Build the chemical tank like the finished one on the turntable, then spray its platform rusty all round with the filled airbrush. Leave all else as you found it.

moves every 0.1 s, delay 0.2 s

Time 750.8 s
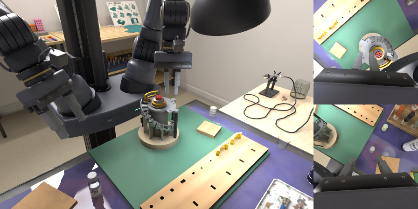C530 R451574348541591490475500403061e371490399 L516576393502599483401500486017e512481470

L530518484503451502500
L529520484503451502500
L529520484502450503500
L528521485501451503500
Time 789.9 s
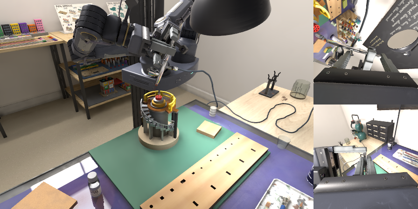C530 R514541397593535510507510401009e425555453 L507541396497511401551414489083e547509519

R507498508 L506500508
R507498507 L507500507
R508498506 L508500506
R508498505 L508500505
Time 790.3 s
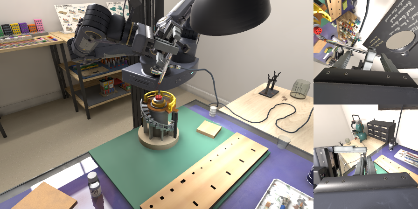C530 R517541400593535510507510401009e425554453 L510541398497511401551414490083e550507520

R509498505 L509500505
R509498504e503501496 L508500504
R509498503e503502496 L508501503
R509499502e503502496 L509501502
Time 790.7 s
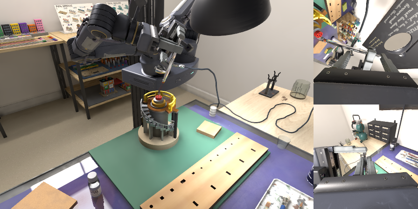C530 R520540401593535510507510401009e425554453 L513541400497511401551414489083e553506521

R509498501e504500495 L509500501
R509498500 L509500500
R508498499 L508500499
R508498498 L508500498
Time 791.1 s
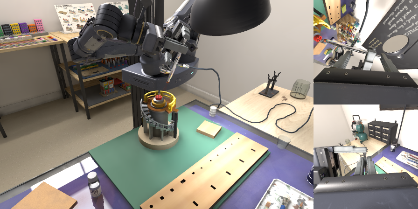C530 R524541401593535510507510401009e427554451 L517541400497511401551414489083e555506522

R507498496 L507500497
R506498495 L506500496
R505498494 L505500495
R504498494 L504500494
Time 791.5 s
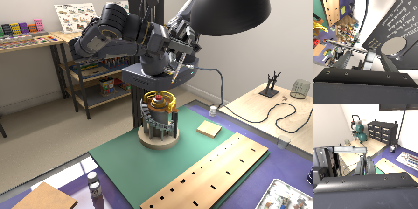C530 R527541399593535510507510401009e429554449 L520541398497511401551414489083e557506521

R503498494 L503500494
R503498494 L502501495
R502498494 L502500494
R501498494 L500500494
